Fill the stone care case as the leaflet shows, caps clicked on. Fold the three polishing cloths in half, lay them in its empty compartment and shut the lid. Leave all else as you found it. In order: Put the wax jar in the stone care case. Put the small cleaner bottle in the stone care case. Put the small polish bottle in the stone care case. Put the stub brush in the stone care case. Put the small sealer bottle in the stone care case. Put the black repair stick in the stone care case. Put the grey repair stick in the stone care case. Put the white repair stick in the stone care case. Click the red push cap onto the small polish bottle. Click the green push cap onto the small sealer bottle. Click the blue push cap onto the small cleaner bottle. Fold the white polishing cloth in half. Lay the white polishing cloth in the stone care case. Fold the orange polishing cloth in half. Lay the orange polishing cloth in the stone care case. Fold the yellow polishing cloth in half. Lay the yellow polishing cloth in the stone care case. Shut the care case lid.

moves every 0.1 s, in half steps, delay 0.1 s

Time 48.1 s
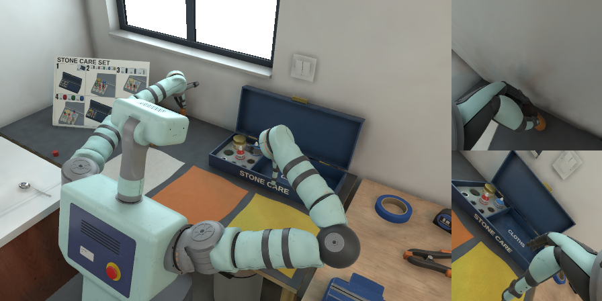C535 R547671461500600500554500584081t513490603i518589604m503590605e563650376 L457695616526596515550500413017t512476604i517448605m503446605e410665531

L504432471498504500500
L514444459498510500500
L525464450500518500500t502488497i500508498
L533478438500522500500t502486496i500509497m501505498
L538486431500524500500t502484495i500510497
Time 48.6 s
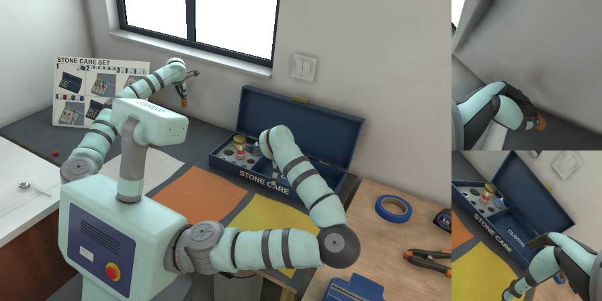C535 R547671461500600500554500584081t513490603i518589604m503590605e563650376 L462680607527596512541500409017t513476604i518447605m503446605e404658531

L542486429500526498500
L542486429498526498500
L540488429498526500500m500506498
L542488429498526500500e498494498
L542488429498524500500e504490497
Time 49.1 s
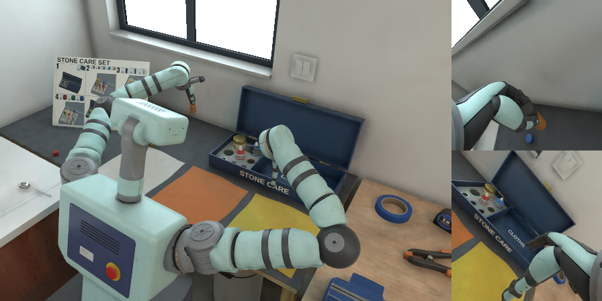C535 R547671461500600500554500584081t513490603i518589604m503590605e563650376 L473677587529596506518501402016t513476604i518448605m504446605e399657531

L542488431498524500500
L544488430498526498500
L546490432498526498500
L548492434500522500500
L553494437500520500500
